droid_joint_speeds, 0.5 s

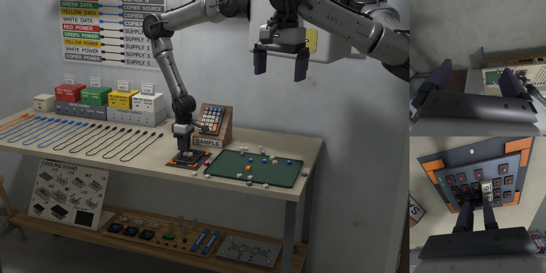R joints 8 77 -92 111 12 -35 -27, 89 -435 52, 0 0 -100, 95 30 0, 22. L joints 77 41 -58 102 85 -115 57, 523 225 537, 0 0 -100, 0 -100 0, 94. Torso joints 587. Base. Camera 1516 783 800, -74 -58 -35, -62 79 1

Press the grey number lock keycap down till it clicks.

[0.00, 0.02, 0.00, 0.03, 0.00, -0.01, -0.01, 0.72, 0.00, 0.00, 0.00, 0.00, 0.00, 0.00, 0.00, 0.00, 0.000, 0.000, 0.000, 0.000]
